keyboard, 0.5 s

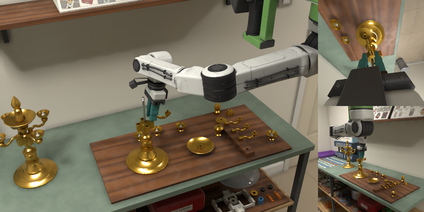R -56 803 1186, -17 98 -7, 36 0 -93, 23. Base. Camera 1035, -2 54 84, 100 4 0

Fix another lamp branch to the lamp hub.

> d35 r41 w38
